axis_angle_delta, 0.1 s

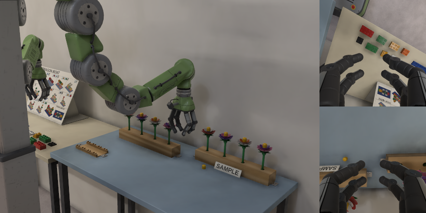R 530 -275 921, 0 1 -100, 7 100 1, 27, tips 18 -22 146, 18 22 146, -18 21 147, -18 -21 146. L 333 441 976, 0 0 -100, -38 93 0, 36, tips 18 26 147, 18 -26 147, -18 -25 147, -18 26 147. Base. Camera -650 -1084 1453, 75 59 -29, 62 -78 1

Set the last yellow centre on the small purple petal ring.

right position: -0.6 -4.7 -2.6; rotation: -0.88 -0.44 -0.15 0.4; gripper: 2.5; thumb: 0.0 0.0 0.0; index: 0.0 0.0 0.0; middle: 0.0 0.1 -0.1; ring: 0.0 0.1 0.0
left position: 0.0 0.0 0.0; thumb: 0.0 0.0 0.1; index: 0.0 0.0 0.0; middle: 0.0 0.0 0.0; ring: 0.0 0.0 0.0
base: 0.0 0.0 0.0
